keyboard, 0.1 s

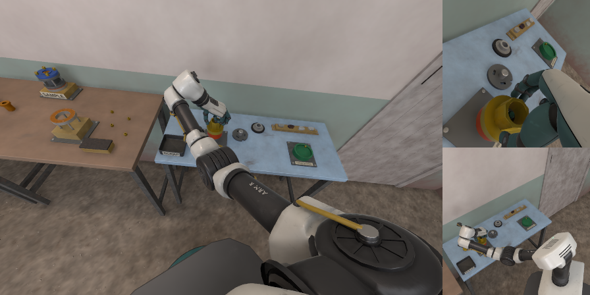R 16 529 539, 0 100 0, 99 0 13, 53, tips 15 13 124, 24 81 126, 6 80 125, -10 40 66, -22 40 59. Base. Head -30 45. Camera 655, 6 80 60, 100 -8 0

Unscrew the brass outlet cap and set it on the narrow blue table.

> r1 x1
